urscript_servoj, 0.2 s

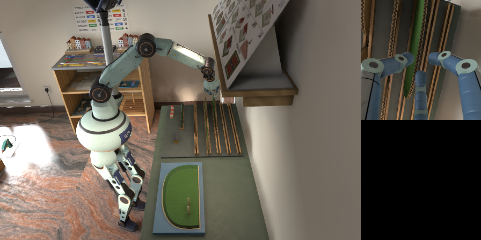R joints -20 41 76 26 51 6, 580 303 1038, 6 41 -91, 100 -3 5, 25, tips 0 -20 147, 17 10 147, -18 10 146. Torso joints 320. Base. Camera 879 -1192 1909, -27 77 -57, 95 30 -6
servoj([-0.3409, 0.7075, 1.3252, 0.4589, 0.8905, 0.0967])
rq_move(210)
set_thumb([0.000, -0.020, 0.147])
set_index([0.017, 0.010, 0.147])
set_middle([-0.018, 0.010, 0.146])
set_torso([0.320])
set_base([0.000, 0.000, 0.0000])

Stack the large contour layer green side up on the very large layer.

servoj([-0.4073, 0.7476, 1.2734, 0.3716, 0.8816, 0.0756])
set_middle([-0.018, 0.010, 0.147])
